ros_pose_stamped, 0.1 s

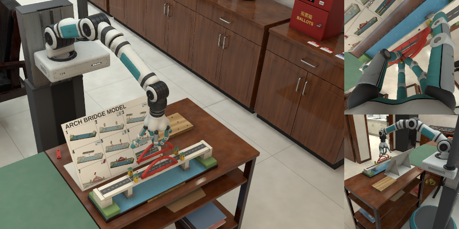R 762 90 208, 0 0 -100, 100 0 0, 9, tips 0 -13 147, 94 -30 143, 7 10 146, -7 10 147, -95 -31 143. Base. Camera 1838 -692 1310, -64 51 -58, 59 80 5
pose: {position: {x: 0.7616, y: 0.0896, z: 0.2085}, orientation: {x: 0.707, y: 0.707, z: 0.002, w: 0.000}}
gripper: {position: 0.0090}
thumb: {thumb_x: 0.0000, thumb_y: -0.0128, thumb_z: 0.1468}
index: {index_x: 0.0941, index_y: -0.0304, index_z: 0.1435}
middle: {middle_x: 0.0074, middle_y: 0.0100, middle_z: 0.1465}
ring: {ring_x: -0.0074, ring_y: 0.0098, ring_z: 0.1470}
little: {little_x: -0.0948, little_y: -0.0309, little_z: 0.1433}
base: {forward: 0.0000, left: 0.0000, turn_left: 0.000}

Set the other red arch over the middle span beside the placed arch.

pose: {position: {x: 0.7648, y: 0.0811, z: 0.1873}, orientation: {x: 0.707, y: 0.707, z: 0.003, w: 0.003}}
gripper: {position: 0.0000}
thumb: {thumb_x: 0.0000, thumb_y: 0.0012, thumb_z: 0.1386}
index: {index_x: 0.0940, index_y: -0.0304, index_z: 0.1436}
middle: {middle_x: 0.0033, middle_y: -0.0006, middle_z: 0.1405}
ring: {ring_x: -0.0031, ring_y: -0.0019, ring_z: 0.1406}
little: {little_x: -0.0994, little_y: -0.0325, little_z: 0.1397}
